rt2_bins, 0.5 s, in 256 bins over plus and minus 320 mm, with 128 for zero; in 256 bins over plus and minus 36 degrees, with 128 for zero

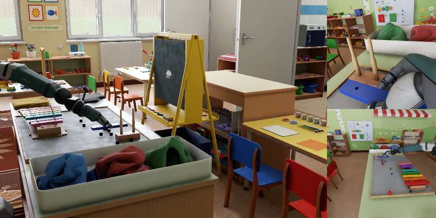R 584 700 72, -7 74 -67, 100 9 0, 15, tips 15 26 124, 15 67 125, 7 45 62. Base. Camera 2068 270 534, -88 41 -25, 43 90 0

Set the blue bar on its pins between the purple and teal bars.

0 131 126 127 129 129 129 255 128 129 128 128 128 128 128 128 128 94 128 127
